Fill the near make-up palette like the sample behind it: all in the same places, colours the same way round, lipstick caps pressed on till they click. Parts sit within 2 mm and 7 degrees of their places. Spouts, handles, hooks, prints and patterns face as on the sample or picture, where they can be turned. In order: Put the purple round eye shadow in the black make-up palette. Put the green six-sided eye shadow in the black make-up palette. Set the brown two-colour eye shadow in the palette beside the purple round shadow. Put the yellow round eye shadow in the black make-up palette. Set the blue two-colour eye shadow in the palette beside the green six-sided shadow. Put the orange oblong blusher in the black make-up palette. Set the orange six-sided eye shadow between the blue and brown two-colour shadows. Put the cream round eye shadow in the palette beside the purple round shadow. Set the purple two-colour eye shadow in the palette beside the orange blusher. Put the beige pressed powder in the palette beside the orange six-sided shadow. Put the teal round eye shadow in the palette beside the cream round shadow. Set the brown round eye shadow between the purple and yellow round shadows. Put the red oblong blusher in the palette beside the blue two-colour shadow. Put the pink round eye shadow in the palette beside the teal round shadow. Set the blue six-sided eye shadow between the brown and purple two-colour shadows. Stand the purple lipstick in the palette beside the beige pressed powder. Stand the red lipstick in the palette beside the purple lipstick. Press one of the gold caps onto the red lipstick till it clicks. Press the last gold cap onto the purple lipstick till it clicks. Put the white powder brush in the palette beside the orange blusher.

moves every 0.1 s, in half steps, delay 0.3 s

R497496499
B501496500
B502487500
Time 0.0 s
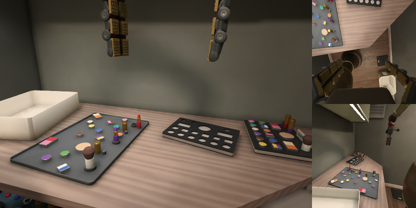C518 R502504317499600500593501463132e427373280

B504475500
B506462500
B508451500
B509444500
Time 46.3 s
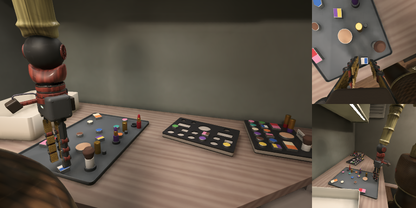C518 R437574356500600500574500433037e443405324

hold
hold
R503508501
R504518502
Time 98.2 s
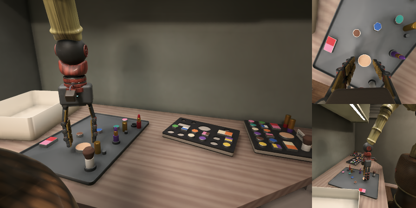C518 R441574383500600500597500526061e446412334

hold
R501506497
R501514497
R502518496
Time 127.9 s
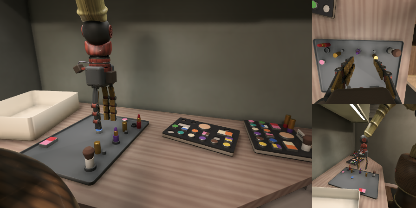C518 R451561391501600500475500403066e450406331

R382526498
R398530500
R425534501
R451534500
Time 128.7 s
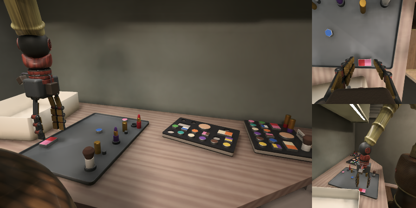C518 R409573391501600500475500403066e427416335

hold
hold
hold
hold
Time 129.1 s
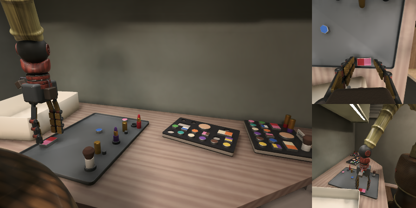C518 R409575391500600500475500403066e427417335

hold
R505496497
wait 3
R501506497500502500500
R499516498
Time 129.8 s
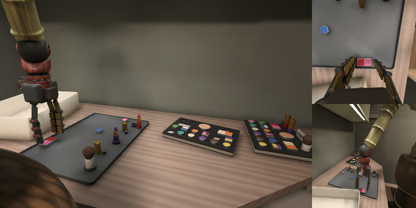C518 R409575391500600500475500403066e427417335

R499518496
R501514497500500500480
R502506496
R502502496
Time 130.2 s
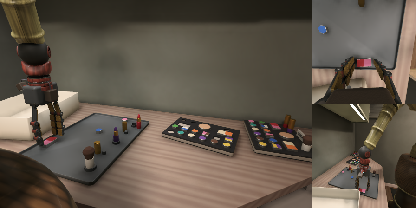C518 R409578391500600500474500403066e426419337

hold
hold
hold
R501482497
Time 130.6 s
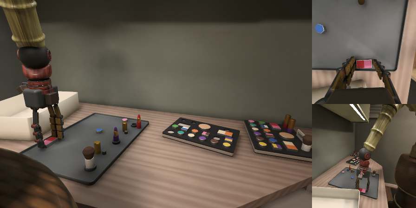C518 R409579391500600500474500403053e426420337

R504466499500500500492
R521448505501492502500
R543442509500484500500
R574444519500478500500
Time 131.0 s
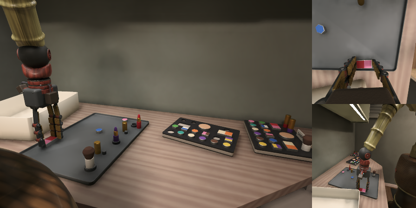C518 R409576391500600500474500403053e427418336

R600454529500474500500
R617464536500470500500
R625470538499466498500
R629476535499464498500
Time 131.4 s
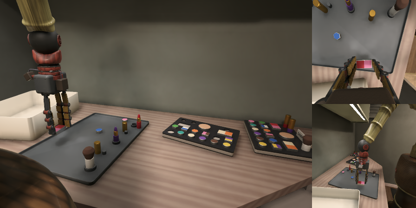C518 R423566395499600500489500401053e436412334

R630480537501462497500
R631482539501462497500
R630486537501460497500
R631490539502460499500
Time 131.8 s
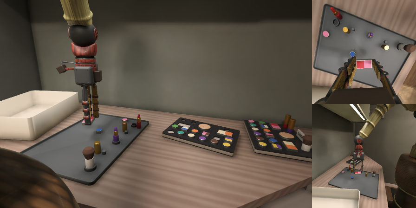C518 R449561404499600499514500401053e451411336

R631492539502458499500
R631494539502458499500
R631498539501460497500
R631502539501462497500
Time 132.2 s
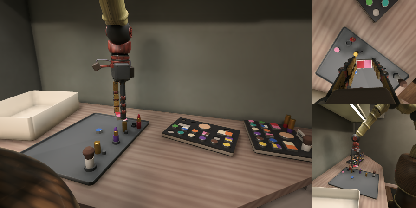C518 R475560413499600499542500409053e466415339

R629506540502462499500
R628512538502462499500
R627518536502464499500
R615524533502468499500
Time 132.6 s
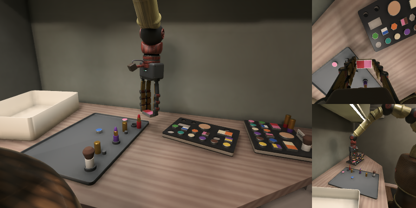C518 R502561422499600499565500424053e480424343

R597528528503472498500
R571532519503476498500
R548532510501480497500
R523526506501488497500
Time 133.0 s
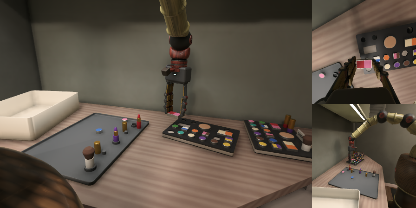C518 R526566430498600499581501442053e493439347

R508518502
R500506500
hold
hold
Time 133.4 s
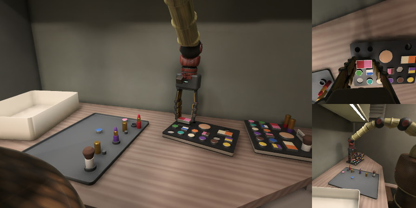C518 R533572432500600499587500450053e497447349

hold
hold
hold
Re506510508
R498496497
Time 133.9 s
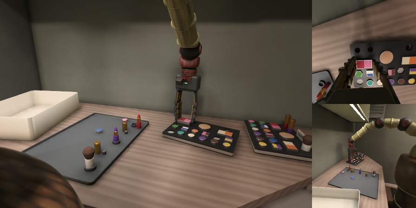C518 R533573432500600500586500450053e497448349

hold
hold
hold
R501498497
R499504496
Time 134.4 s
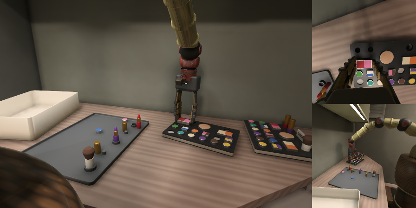C518 R533573432500600500586500450053e497447349

R499508496
R498508497
R499506498
R501506497
R499506496
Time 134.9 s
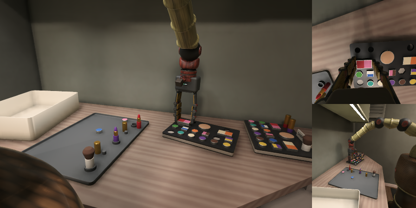C518 R533574432500600500586500450053e497448350

R499504496
hold
hold
R501498497500498500510
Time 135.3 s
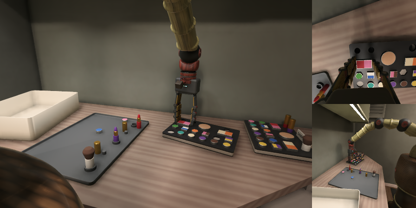C518 R532576432500600500586500450053e497449350

R501498497500498500504
hold
hold
hold
hold
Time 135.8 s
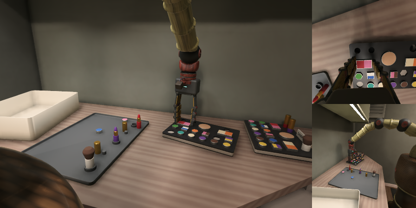C518 R533576432500600500587500451054e497450350

hold
hold
R496482498
R490468500501500502480
R465460505501494502500
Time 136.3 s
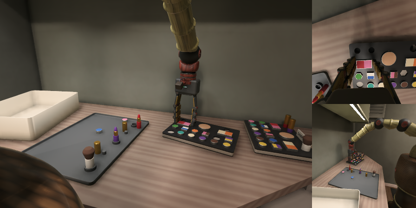C518 R533576432500600500587500451057e497450350

R435466508500486500500
R404472515500480500500
R384478519500476500500
R371484521500472500500
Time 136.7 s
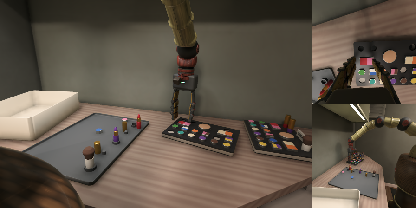C518 R526570433499600500589501455056e493444350

R365490522500470500500
R362494522500470500500
R365500522500472500500
R377506519501472502500
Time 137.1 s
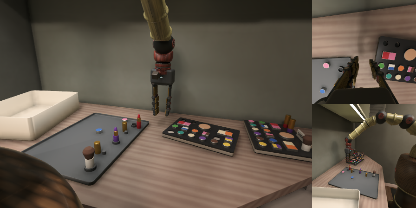C518 R500568437500600500596500472037e479438352

R393512518499474503500
R419518512499478503500
R442522508501482502500
R468520503501490502500
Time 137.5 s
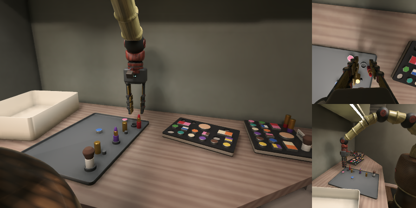C518 R474569442500600500600500492037e465439355

R487512499
R498504497
hold
hold
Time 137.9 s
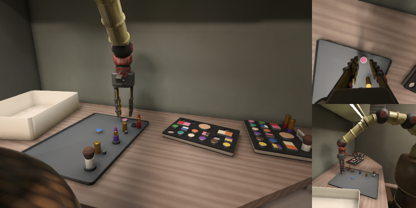C518 R465574443500600499600500500037e460443357

R501496497
hold
R501502497
R501512497
R502518496
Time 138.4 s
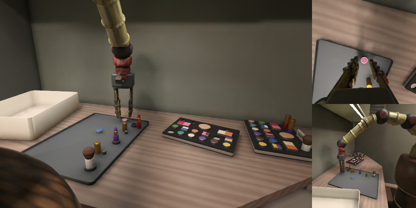C518 R465574443500600500600500500037e460443357

R502516496
R502510496500500500480
R501506497
R501500497
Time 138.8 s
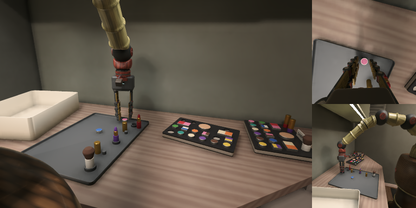C518 R465578443500600500600500500037e461446358

hold
hold
hold
hold
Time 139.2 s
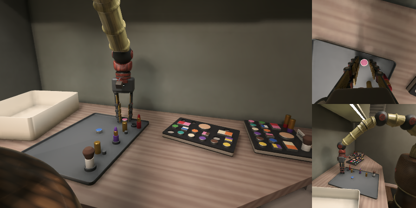C518 R465579443500600499600500500027e461447358

hold
R501496497500500500492
hold
hold
